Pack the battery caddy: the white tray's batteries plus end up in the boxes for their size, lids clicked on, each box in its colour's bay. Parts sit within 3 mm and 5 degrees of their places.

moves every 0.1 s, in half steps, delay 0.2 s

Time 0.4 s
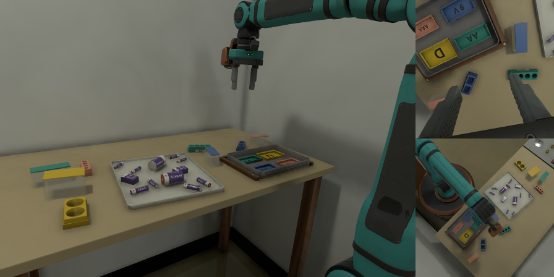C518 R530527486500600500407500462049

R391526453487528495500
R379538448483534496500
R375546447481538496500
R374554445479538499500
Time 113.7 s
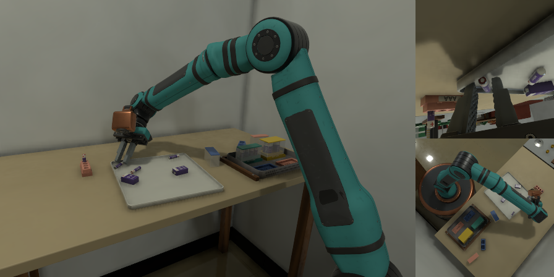C518 R432590455483569430597500476019

hold
hold
hold
hold
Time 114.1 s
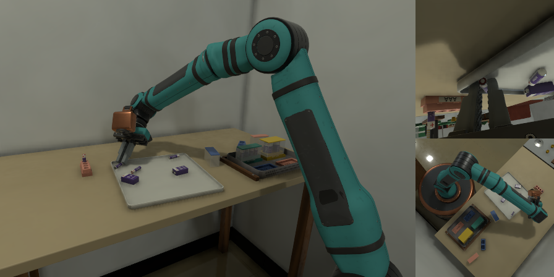C518 R432590455483569430597500476009

hold
R502488500
R502476500502500500500
R500462498510500498500
R497454495519500495500
R492456494531502493500
R488460493539502491500
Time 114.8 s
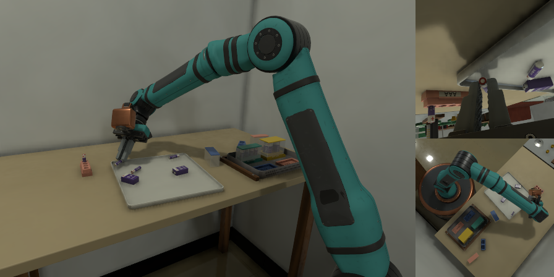C518 R432586455483571432597500476009

R486466491545502490500
R483470490547500489500
R481472490547500489500
R479474488547500489500
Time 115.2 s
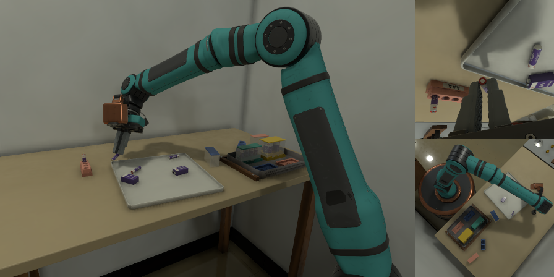C518 R429581454487585449597500476009

R477478489547502489500
R475478487549502489500
R475480487548502487500
R474482485548500487500
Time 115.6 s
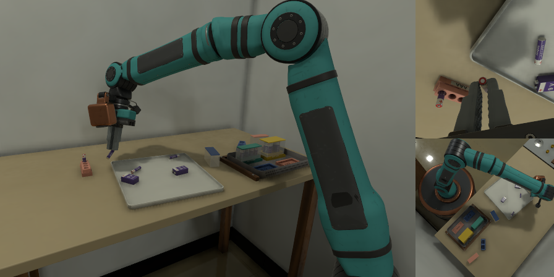C518 R426577452493596473597500475009

R472484486547500489500
R472486486547500489500
R472486486547502489500
R472488486548502487500
